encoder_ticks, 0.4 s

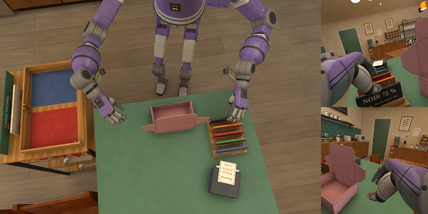R joints 64 30 -24 76 81 -66 -12, 604 -126 1014, -5 54 -84, 84 48 26, 30, tips 15 24 125, 21 69 125, 4 69 125, -12 70 122. L joints 6 49 3 116 17 -33 57, 504 336 956, 54 -24 -81, -83 -31 -46, 28, tips 15 -25 124, 21 -68 125, 4 -68 125, -12 -69 122. Torso joints 480. Base. Camera 888 125 2005, -33 -9 -94, -20 98 -2
2776,2388,1778,2912,2968,1301,1911,30,15,24,125,21,69,125,4,69,125,-12,70,122,2121,2608,2086,3373,2247,1672,2696,28,15,-25,124,21,-68,125,4,-68,125,-12,-69,122,480,0,0,2048

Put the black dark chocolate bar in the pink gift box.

2776,2388,1778,2911,2968,1301,1911,30,15,24,124,21,69,126,4,68,125,-12,70,122,2138,2582,2069,3379,2193,1629,2683,27,15,-26,124,21,-68,126,4,-68,125,-12,-69,122,480,0,0,2048
